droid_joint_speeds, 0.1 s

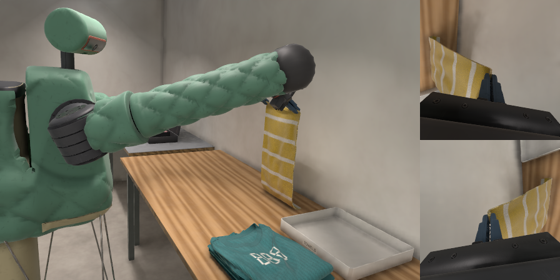R joints 114 27 -106 96 57 -66 -10, 958 -21 476, 81 0 -59, -59 0 -81, 4. L joints 82 41 -62 100 44 -80 -38, 958 204 486, 80 -1 -59, 59 0 80, 3. Torso joints 692. Base. Camera 29 -1081 644, 43 87 -23, 90 -43 5

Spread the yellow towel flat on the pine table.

[-0.03, 0.10, -0.05, 0.38, -0.10, -0.10, 0.28, 1.00, -0.15, 0.17, -0.01, 0.38, -0.02, -0.10, 0.19, 1.00, -0.003, 0.000, 0.000, 0.00]
